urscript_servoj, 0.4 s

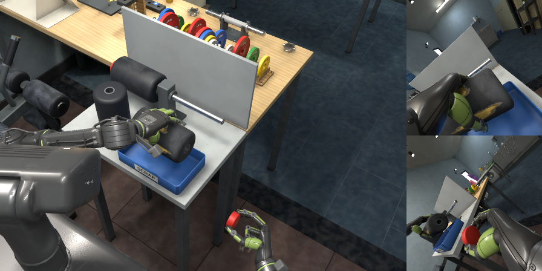R joints 0 30 -14 90 129 -38 -12, 457 -134 18, 5 100 1, 100 -5 -1, 40, tips 16 19 124, 24 74 125, 7 73 125, -10 42 56, -22 42 51. L joints 50 44 -55 120 18 -77 59, 537 157 123, 35 -2 -94, -94 5 -35, 96, tips 13 8 123, 22 -107 124, 4 -103 125, -13 -104 121, -28 -105 101. Torso joints 373. Base. Camera -87 -326 1011, 58 33 -75, 53 -85 3
servoj([-0.0045, 0.5303, -0.2500, 1.5703, 2.2553, -0.6698, -0.2058]) # right
rq_move(150) # right
set_thumb([0.016, 0.019, 0.124]) # right
set_index([0.024, 0.074, 0.125]) # right
set_middle([0.007, 0.073, 0.125]) # right
set_ring([-0.010, 0.042, 0.056]) # right
set_little([-0.022, 0.042, 0.051]) # right
servoj([0.8700, 0.7627, -0.9582, 2.0981, 0.3169, -1.3411, 1.0312]) # left
rq_move(0) # left
set_thumb([0.013, 0.008, 0.123]) # left
set_index([0.022, -0.107, 0.124]) # left
set_middle([0.004, -0.103, 0.125]) # left
set_ring([-0.013, -0.104, 0.121]) # left
set_little([-0.028, -0.105, 0.101]) # left
set_torso([0.373])
set_base([0.000, 0.000, 0.0000])

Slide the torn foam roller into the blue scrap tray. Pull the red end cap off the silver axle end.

servoj([-0.0051, 0.5294, -0.2496, 1.5695, 2.2553, -0.6704, -0.2072]) # right
rq_move(189) # right
set_thumb([0.020, 0.061, 0.108]) # right
set_index([0.021, 0.051, 0.119]) # right
set_middle([0.006, 0.052, 0.117]) # right
set_ring([-0.010, 0.042, 0.057]) # right
set_little([-0.021, 0.041, 0.052]) # right
servoj([0.8338, 0.7637, -0.9770, 2.0832, 0.2722, -1.3064, 1.0490]) # left
rq_move(35) # left
set_thumb([0.014, -0.030, 0.123]) # left
set_index([0.020, -0.077, 0.128]) # left
set_middle([0.005, -0.084, 0.125]) # left
set_ring([-0.012, -0.096, 0.122]) # left
set_base([0.000, 0.000, -0.0001])
